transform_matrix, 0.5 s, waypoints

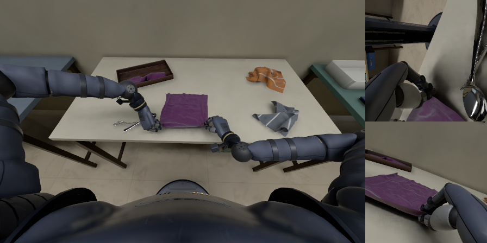R 439 -120 870, 44 40 -80, 87 3 49, 0, tips 16 41 125, 23 49 125, 6 47 125, -10 43 56, -22 42 51. L 440 119 872, 27 -57 -77, 94 -3 34, 0, tips 13 -45 124, 25 -47 125, 7 -54 128, -10 -43 56, -22 -42 51. Base. Head 0 57. Camera 120 0 1401, 54 0 -84, 0 -100 0
right matrix: -0.217 0.873 0.436 0.439 0.915 0.026 0.403 -0.120 0.341 0.486 -0.805 0.870; gripper: 0.000; thumb: 0.016 0.041 0.125; index: 0.023 0.049 0.125; middle: 0.006 0.047 0.125; ring: -0.010 0.043 0.056; little: -0.022 0.042 0.051
left matrix: 0.217 0.939 0.268 0.440 0.819 -0.026 -0.573 0.119 -0.531 0.344 -0.774 0.872; gripper: 0.000; thumb: 0.013 -0.045 0.124; index: 0.025 -0.047 0.125; middle: 0.007 -0.054 0.128; ring: -0.010 -0.043 0.056; little: -0.022 -0.042 0.051
base: 0.000 0.000 0.000
head: 0.000 1.001

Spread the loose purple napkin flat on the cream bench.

right matrix: -0.235 0.869 0.436 0.424 0.911 0.040 0.410 -0.120 0.339 0.494 -0.801 0.864; thumb: 0.018 0.071 0.110; index: 0.019 0.034 0.118; middle: 0.004 0.034 0.117
left matrix: 0.228 0.938 0.261 0.423 0.816 -0.038 -0.577 0.118 -0.532 0.345 -0.774 0.868; thumb: 0.019 -0.072 0.111; index: 0.019 -0.034 0.118; middle: 0.004 -0.035 0.117; ring: -0.010 -0.044 0.056; little: -0.021 -0.042 0.051
